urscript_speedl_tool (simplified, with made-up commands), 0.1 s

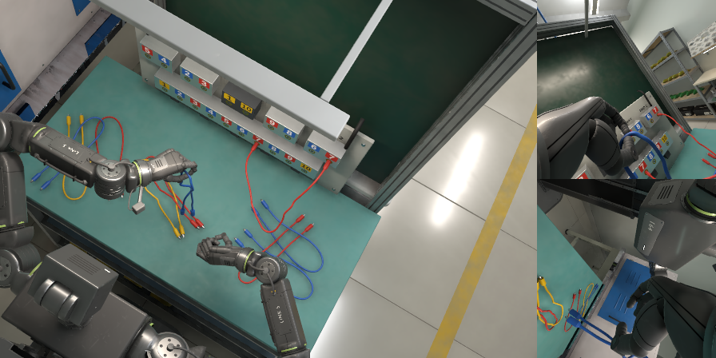R 31 1454 409, -39 40 83, -91 0 -42, 14, tips 14 21 90, 14 58 92, 5 37 62, -8 34 56, -18 32 50. L -23 1297 524, 60 79 14, -68 59 -44, 0, tips 15 -30 90, 16 -44 92, 5 -38 52, -8 -36 47, -18 -35 43. Base. Camera 1710, 12 92 37, 99 -13 0

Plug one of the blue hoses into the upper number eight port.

right: speedl(in_tool([0.000, 0.000, 0.000, 0.00, 0.00, 0.00]), a=5)
right: rq_move(209)
right: set_thumb([0.000, 0.000, 0.000])
right: set_index([0.000, 0.000, 0.000])
right: set_middle([0.000, 0.000, 0.000])
right: set_ring([0.000, 0.000, 0.000])
right: set_little([0.000, 0.000, 0.000])
left: speedl(in_tool([-0.009, -0.010, 0.003, -0.05, -0.30, -0.40]), a=5)
left: rq_move(255)
left: set_thumb([0.000, 0.000, 0.000])
left: set_index([0.000, 0.000, 0.000])
left: set_middle([0.000, 0.000, 0.000])
left: set_ring([0.000, 0.000, 0.000])
left: set_little([0.000, 0.000, 0.000])
set_base([0.000, 0.000, 0.00])
